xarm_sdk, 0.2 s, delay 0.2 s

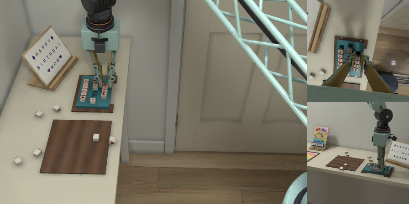R 590 -697 43, 0 0 -100, -100 1 0, 19. Base. Camera 406 424 1035, 1 -71 -70, -100 -2 1
arm.set_servo_cartesian([590.2, -697.1, 43.3, -179.9, 0.2, -90.4])
arm.set_gripper_position(92)
base.move(0.0, 0.0, 0.0)

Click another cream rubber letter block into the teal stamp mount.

arm.set_servo_cartesian([590.1, -697.1, 47.8, -179.9, -0.1, -90.4])
arm.set_gripper_position(153)
base.move(-0.1, 0.0, 0.0)
